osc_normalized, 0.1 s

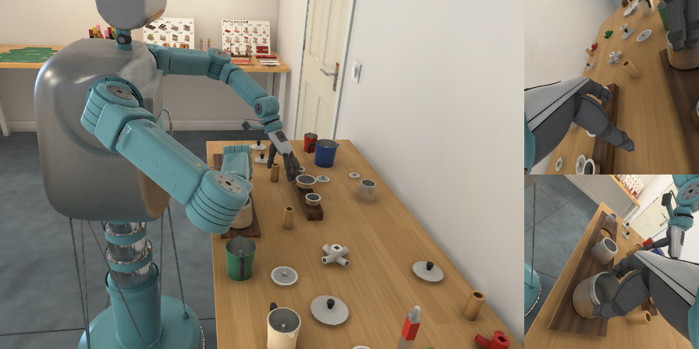R 348 -55 895, 0 0 -100, 30 96 0, 66, tips 15 6 125, 21 87 126, 4 87 126. L 503 102 907, 1 -1 -100, -53 85 -1, 93, tips 15 7 124, 21 -100 126, 4 -101 125. Base. Camera 242 -1055 1532, 15 87 -48, 99 -14 5

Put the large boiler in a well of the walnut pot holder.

[0.000, 0.000, 0.000, 0.000, 0.000, 0.000, -0.07, 0.000, 0.000, 0.000, 0.000, 0.000, 0.000, 0.000, 0.000, 0.000, 0.149, 0.009, -0.022, 0.006, 0.002, 0.027, -0.95, 0.000, 0.000, 0.000, 0.000, 0.000, 0.000, 0.000, 0.000, 0.000, 0.000, 0.000, 0.000]
